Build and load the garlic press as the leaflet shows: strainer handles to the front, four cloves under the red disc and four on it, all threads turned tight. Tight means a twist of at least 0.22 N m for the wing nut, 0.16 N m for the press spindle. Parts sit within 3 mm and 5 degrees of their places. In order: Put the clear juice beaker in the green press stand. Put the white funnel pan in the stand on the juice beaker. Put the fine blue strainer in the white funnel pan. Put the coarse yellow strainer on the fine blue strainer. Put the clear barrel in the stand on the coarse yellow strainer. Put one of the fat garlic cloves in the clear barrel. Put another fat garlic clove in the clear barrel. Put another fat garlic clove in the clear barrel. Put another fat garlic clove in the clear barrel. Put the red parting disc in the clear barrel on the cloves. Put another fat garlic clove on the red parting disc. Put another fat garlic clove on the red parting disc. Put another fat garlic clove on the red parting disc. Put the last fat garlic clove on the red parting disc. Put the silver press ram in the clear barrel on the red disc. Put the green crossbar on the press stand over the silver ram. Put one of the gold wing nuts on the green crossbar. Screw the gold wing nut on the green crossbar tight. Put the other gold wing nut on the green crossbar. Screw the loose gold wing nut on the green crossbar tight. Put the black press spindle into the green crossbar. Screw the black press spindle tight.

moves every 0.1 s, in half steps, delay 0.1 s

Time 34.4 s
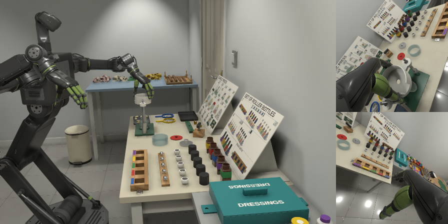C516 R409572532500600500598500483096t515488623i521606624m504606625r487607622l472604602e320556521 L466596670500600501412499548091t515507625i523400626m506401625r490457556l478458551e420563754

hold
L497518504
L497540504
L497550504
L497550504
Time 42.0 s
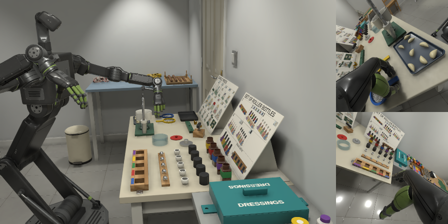C516 R409572533500600500598500483096t515488623i521606624m504606625r487607622l472604602e319556521 L483644735500600500493500600030t515476624i523431625m506431625r490460566l479461559e413579757

L498506502
L498498500
hold
hold
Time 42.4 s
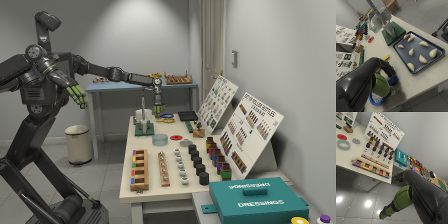C516 R409572532500600500598500483096t515488623i521606624m504606625r487607622l472604602e319556521 L483645735500600500493500600030t515476624i523431625m506431625r490460566l479461559e413580756

hold
L498498502
hold
Lt500495500i500504500m500504500
L500498500
Lt500495500i500504500m500504500
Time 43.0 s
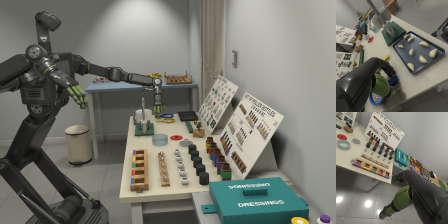C516 R409572533500600500598500483096t515488623i521606624m504606625r487607622l472604602e319556521 L483645735500600500493500600028t515475624i523432625m506432625r490460566l479461559e412580757

L500498500t500496500i500504500m500504500
Lt500496500i500504500m500504500
Li500504500m500505500
Lt500496500i500505500m500505500
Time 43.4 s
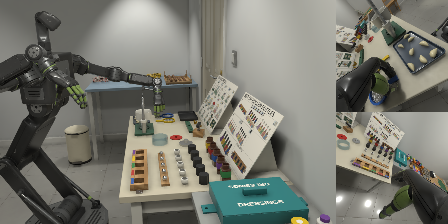C516 R409572533500600500598500483096t515488623i521606624m504606625r487607622l472604602e319556521 L483645735500600500493500600017t515469624i524437625m506437625r490460566l479461559e413580756

Lt500501500i500505500m501500500
Li500503500m500499500
L498498502t501494498i500501499m500503499r500500499
Lt501487496i499503498m499506498r500500497l500500498
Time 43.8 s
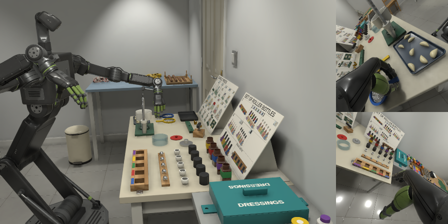C516 R409572533500600500598500483096t515488623i521606624m504606625r487607622l472604602e319556521 L483645735500600500493500600015t515470625i524441626m507439625r490460566l479461559e413580756

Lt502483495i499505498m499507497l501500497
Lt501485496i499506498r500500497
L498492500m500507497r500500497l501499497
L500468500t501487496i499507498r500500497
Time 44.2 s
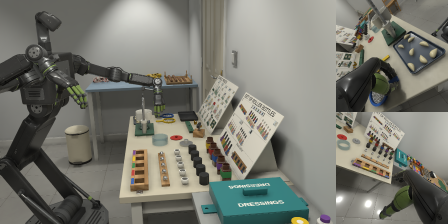C516 R409572533500600500598500483096t515488623i521606624m504606625r487607622l472604602e319556521 L483645735500600500493500600011t515466624i524440625m506440625r490460563l479461557e413580756

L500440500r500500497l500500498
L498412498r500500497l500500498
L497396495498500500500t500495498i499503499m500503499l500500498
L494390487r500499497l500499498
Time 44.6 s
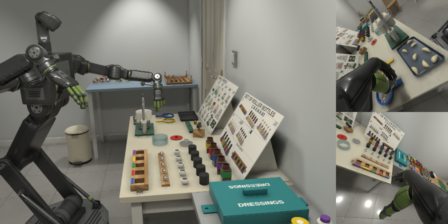C516 R409572533500600500598500483096t515488623i521606624m504606625r487607622l472604602e319556521 L483633735500600501493499600000t516456621i523445624m506446623r490460560l479460554e411575760

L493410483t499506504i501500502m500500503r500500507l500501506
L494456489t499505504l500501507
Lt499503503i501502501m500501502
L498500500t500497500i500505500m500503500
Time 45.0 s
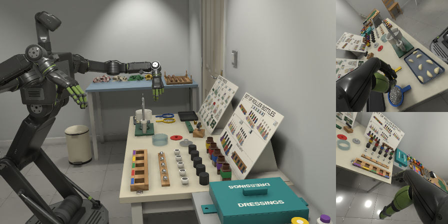C516 R409572533500600500598500483096t515488623i521606624m504606625r487607622l472604602e319556521 L482616733501600500493500600000t515460624i524445626m506446625r490460564l479461558e409570764

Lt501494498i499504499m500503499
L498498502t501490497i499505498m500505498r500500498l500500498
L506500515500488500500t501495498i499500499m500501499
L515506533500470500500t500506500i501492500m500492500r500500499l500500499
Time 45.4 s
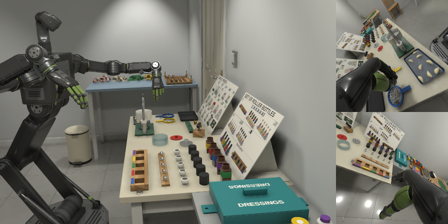C516 R409572533500600500598500483096t515488623i521606624m504606625r487607622l472604602e319556521 L482616733500600500493500600000t515458624i523449625m506448625r490460565l479461559e409570764

L525516550500456500500t500516501i501487501m500487500r500500502l500500501
L531526561500446500500t500518501i501487501m500487500
L523534548500458498500i500489500m500489500
L510536526502478498500
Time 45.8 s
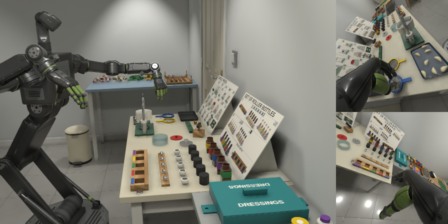C516 R409572533500600500598500483096t515488623i521606624m504606625r487607622l472604602e319556521 L487620742499600500464500593018t515470624i524437626m506437625r490460566l478461559e407570765

L503526509
hold
hold
hold
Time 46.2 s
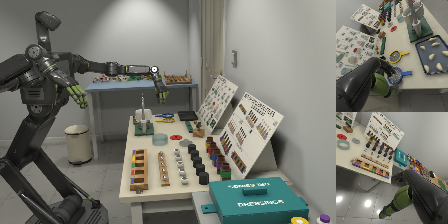C516 R409572533500600500598500483096t515488623i521606624m504606625r487607622l472604602e319556521 L489626745500600500455500589029t515475624i524431625m506431625r490460566l478461559e407572765

L496488487500516500500
L496482471500534500500
L500480458500548500500
L499484453500552500500
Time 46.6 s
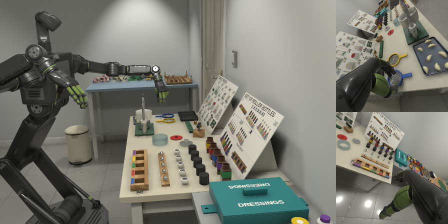C516 R409572533500600500598500483096t515488623i521606624m504606625r487607622l472604602e319556521 L489624743500600500466500594030t515475624i524431625m506431625r490460566l478461559e409572763

L499504465500536500500
L496522485500518502500
L496518497
hold
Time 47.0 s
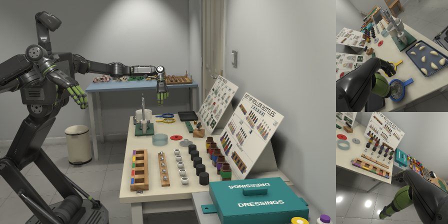C516 R409572532500600500598500483096t515488623i521606624m504606625r487607622l472604602e319556521 L489625735500600500493500600030t515475624i524431625m506431625r490460566l478461559e417573755

L498498502
hold
L496502499
L488518500
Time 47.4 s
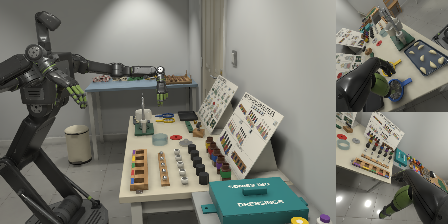C516 R409572533500600500598500483096t515488623i521606624m504606625r487607622l472604602e319556521 L489626736500600500493500600030t515475624i524431625m506431625r490460566l478461559e417573755

L480536501
L475550502e479516515
L476554500
L482550501
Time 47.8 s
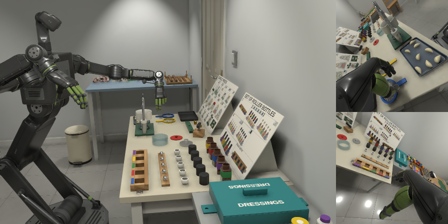C516 R409572533500600500598500483096t515488623i521606624m504606625r487607622l472604602e319556521 L485634736500600500493500600030t515475624i524431625m506431625r490460566l478461559e414576757

L490540500
L496530499
L498520500
L498510502
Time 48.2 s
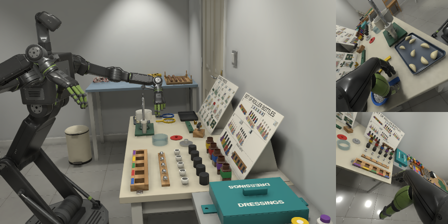C516 R409572533500600500598500483096t515488623i521606624m504606625r487607622l472604602e319556521 L483643735499600500493500600030t515475624i524431625m506431625r490460566l478461559e413580756

hold
hold
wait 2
L500500500
L500504500
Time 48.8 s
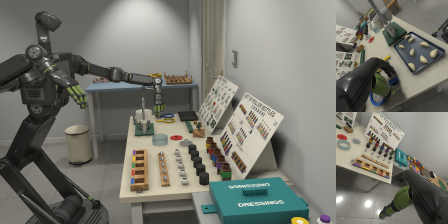C516 R409572533500600500598500483096t515488623i521606624m504606625r487607622l472604602e319556521 L483644735500600500493500600030t515475624i524431625m506431625r490460566l478461559e413580756

L498508500
L498508502
L498498502
hold
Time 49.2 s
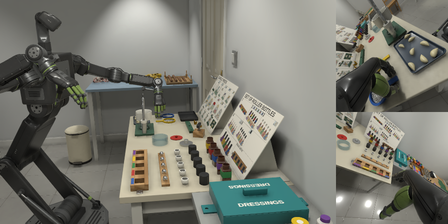C516 R409572533500600500598500483096t515488623i521606624m504606625r487607622l472604602e319556521 L483645735500600500493500600029t515475624i524431625m506431625r490460566l478461559e413581755

hold
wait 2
Li499500500
Lt500496500i499503500m500503500
L500498500t500494500i500505500m500504500
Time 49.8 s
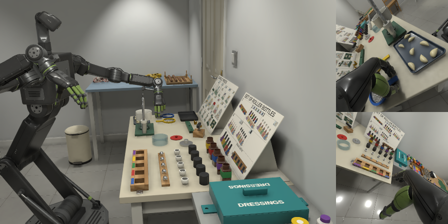C516 R409572533500600500598500483096t515488623i521606624m504606625r487607622l472604602e319556521 L483645736500600500493500600030t515475624i524431625m506431625r490460566l478461559e413581755

Lm500504500
L500498500t500495500i500505500m500504500
Lt500496500i500505500m500504500
Lt500496500i500505500m500504500
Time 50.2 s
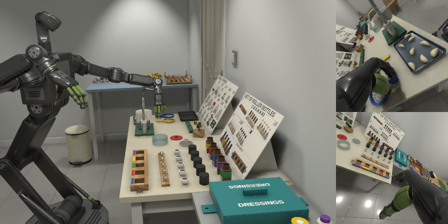C516 R409572533500600500598500483096t515488623i521606624m504606625r487607622l472604602e319556521 L484645735500600500493500600019t515470624i524436625m506435625r490460566l478461559e414581755

Lt500496500i500505500m500504500
Lt499500500i500501500m500504500
Lt500496499i499502499m500501500
Lt501490497i499504498m500502498r500500498l501500499
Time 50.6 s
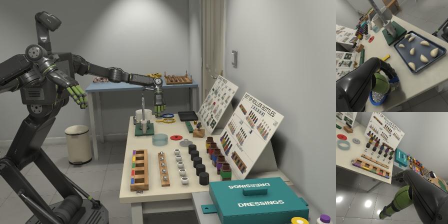C516 R409572533500600500598500483096t515488623i521606624m504606625r487607622l472604602e319556521 L484645735500600500493500600014t515468625i524440626m506439625r490460566l478461559e414581755

Lt501485495i499506498m500504497r500500497l501499497
Lt501485495i499507498m500506497
Li499508498r500500497l501500497
L498496500r500500497l500500498
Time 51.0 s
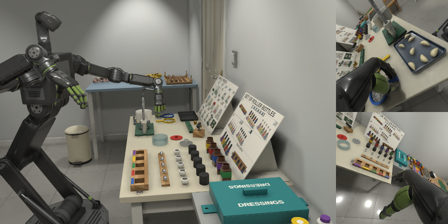C516 R409572533500600500598500483096t515488623i521606624m504606625r487607622l472604602e319556521 L484645735500600500493500600012t515466624i524440625m507439625r490460564l479460557e414581755

L500474500l500500498
L500446500r500500497l500500498
L498416498
L496396497t502487496r500499497l500499498
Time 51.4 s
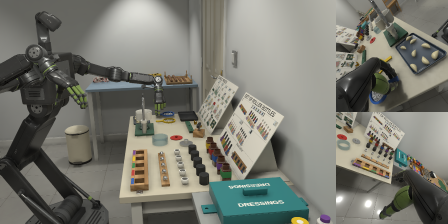C516 R409572533500600500598500483096t515488623i521606624m504606625r487607622l472604602e319556521 L484640735500600500493500600011t515466624i524440626m507439625r491460560l479460554e413579757

L494388489
L489390476498500500500
L480396457r499499499l500499499e488464523
L469402439e486466522
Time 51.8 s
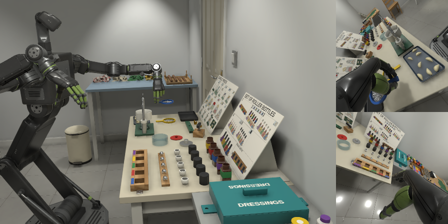C516 R409572533500600500598500483096t515488623i521606624m504606625r487607622l472604602e319556521 L483617733500600500493500600011t515466624i524440626m507439625r491459558l479459552e410571763

L460412421498500502500
L452426406r500499499
L447436397
L445442395
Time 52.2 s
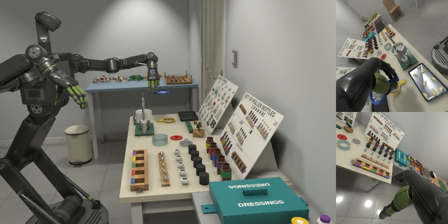C516 R409572533500600500598500483096t515488623i521606624m504606625r487607622l472604602e319556521 L474598717500600500493500600011t515466624i524440626m507439625r490459557l478459551e407566766

L445444395498500502500
L445444395e523486483
L445446395
L443452394498500502500
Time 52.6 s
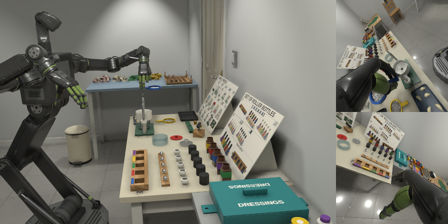C516 R409572533500600500598500483096t515488623i521606624m504606625r487607622l472604602e320556521 L462586694500600501493499600011t515466624i524440626m507439625r490458556l478459551e410563764

L446482403
L452518416
L466554444
L480578471
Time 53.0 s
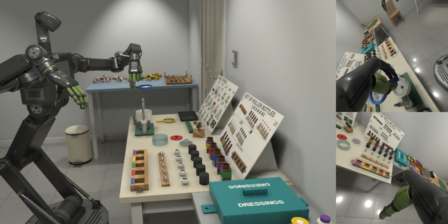C516 R409572532500600500598500483096t515488623i521606624m504606625r487607622l472604602e320556520 L451583673500600500492500600011t515466624i524440626m507439625r490458556l478459551e417564757

L491592491t503486496r500499499
L496594501500500500500e482530509
L497580506
L497560504
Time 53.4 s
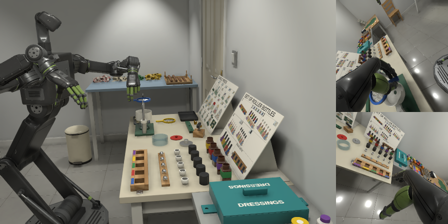C516 R409572532500600500598500483096t515488623i521606624m504606625r487607622l472604602e320556521 L449602669499600500492500600011t516466624i524440626m507439625r490457556l478459551e415571757

L495536503
hold
hold
hold
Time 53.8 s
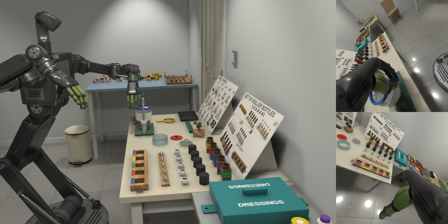C516 R409572532500600500598500483096t515488623i521606624m504606625r487607622l472604602e319556521 L449610669499600500492500600011t516466624i524440626m507439625r490457556l478459551e413574758

L498516502500498502500
L498532502
L498536502500498502500
L500532502
